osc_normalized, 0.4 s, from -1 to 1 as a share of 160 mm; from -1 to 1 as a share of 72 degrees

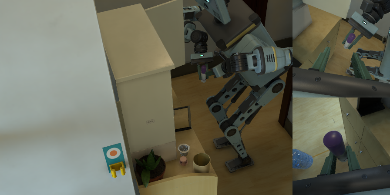R 319 221 105, 17 74 -65, 98 -22 1, 24. L 317 329 224, 26 -72 -65, -94 -34 0, 51. Camera 874 1626 1364, -13 -73 -67, -96 26 -10

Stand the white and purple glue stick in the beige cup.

[0.128, 0.258, 0.054, 0.000, -0.002, -0.087, 0.62, 0.000, 0.001, 0.000, 0.000, 0.000, 0.000, 0.07]
